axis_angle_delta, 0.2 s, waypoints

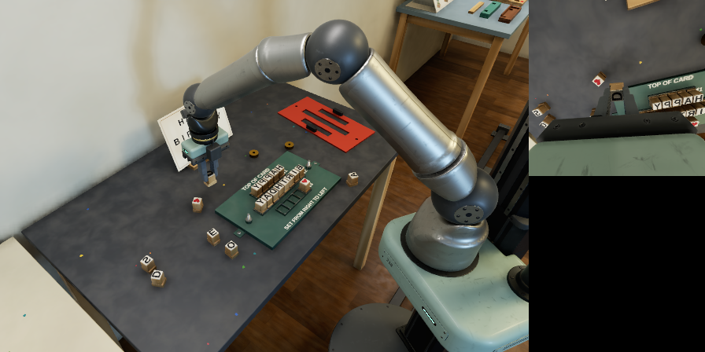R 458 -401 91, 1 0 -100, -94 -35 -1, 21. Base. Camera 594 367 786, -26 -69 -68, -93 36 0

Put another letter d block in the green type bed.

position: -5.7 1.8 0.0; rotation: 0.01 0.02 1.00 25.0; gripper: 0.0
base: 0.0 0.0 0.0
